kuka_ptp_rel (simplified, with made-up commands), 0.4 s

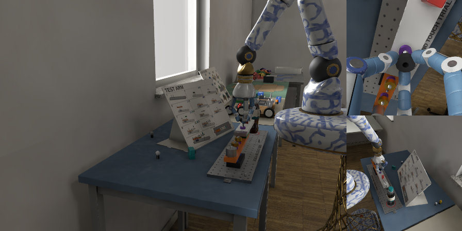R joints -27 14 -4 136 -2 29 -146, 346 118 150, 2 -3 -100, -99 15 -2, 20, tips 0 -17 146, 17 10 146, -15 9 146. Torso joints 585. Base. Camera 154 1279 445, 38 -89 -24, -92 -39 -2

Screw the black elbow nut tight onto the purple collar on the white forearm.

PTP_REL {A1 0.18, A2 1.48, A3 0.14, A4 0.33, A5 0.00, A6 -1.82, A7 0.00}
GRIP(5.5)
SET_thumb({thumb_x 0.0, thumb_y -1.4, thumb_z 0.4})
SET_index({index_x 1.8, index_y 1.0, index_z 0.6})
SET_middle({middle_x -2.1, middle_y 1.1, middle_z 0.9})
